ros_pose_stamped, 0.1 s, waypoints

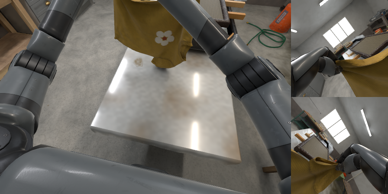R 743 -26 1226, 45 -37 -81, 85 -10 52, 0, tips 16 42 124, 24 53 125, 6 51 126, -13 48 121. L 805 312 1179, 49 -8 -87, -85 14 -50, 0, tips 16 -47 122, 24 -56 126, 6 -45 124, -13 -47 121. Base. Head 12 57. Camera 119 15 1402, 53 11 -84, 21 -98 0
right_pose: {position: {x: 0.7428, y: -0.0262, z: 1.2258}, orientation: {x: 0.739, y: 0.600, z: 0.064, w: 0.300}}
right_gripper: {position: 0.0000}
right_thumb: {thumb_x: 0.0161, thumb_y: 0.0416, thumb_z: 0.1242}
right_index: {index_x: 0.0240, index_y: 0.0529, index_z: 0.1253}
right_middle: {middle_x: 0.0056, middle_y: 0.0513, middle_z: 0.1262}
right_ring: {ring_x: -0.0127, ring_y: 0.0481, ring_z: 0.1205}
left_pose: {position: {x: 0.8054, y: 0.3118, z: 1.1794}, orientation: {x: -0.625, y: 0.736, z: -0.199, w: 0.167}}
left_gripper: {position: 0.0000}
left_thumb: {thumb_x: 0.0164, thumb_y: -0.0465, thumb_z: 0.1224}
left_index: {index_x: 0.0242, index_y: -0.0558, index_z: 0.1264}
left_middle: {middle_x: 0.0056, middle_y: -0.0446, middle_z: 0.1237}
left_ring: {ring_x: -0.0126, ring_y: -0.0474, ring_z: 0.1213}
base: {forward: 0.0000, left: 0.0000, turn_left: 0.000}
head: {pan: 0.211, tilt: 0.995}

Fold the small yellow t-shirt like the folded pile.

right_pose: {position: {x: 0.7130, y: -0.0221, z: 1.2003}, orientation: {x: 0.755, y: 0.586, z: 0.055, w: 0.288}}
right_thumb: {thumb_x: 0.0226, thumb_y: 0.0813, thumb_z: 0.1019}
right_index: {index_x: 0.0220, index_y: 0.0296, index_z: 0.1136}
right_middle: {middle_x: 0.0056, middle_y: 0.0358, middle_z: 0.1180}
right_ring: {ring_x: -0.0123, ring_y: 0.0489, ring_z: 0.1209}
left_pose: {position: {x: 0.7763, y: 0.3166, z: 1.1534}, orientation: {x: -0.624, y: 0.736, z: -0.199, w: 0.168}}
left_thumb: {thumb_x: 0.0231, thumb_y: -0.0804, thumb_z: 0.1023}
left_index: {index_x: 0.0221, index_y: -0.0278, index_z: 0.1136}
left_middle: {middle_x: 0.0056, middle_y: -0.0363, middle_z: 0.1183}
left_ring: {ring_x: -0.0121, ring_y: -0.0474, ring_z: 0.1213}
head: {pan: 0.205, tilt: 0.988}
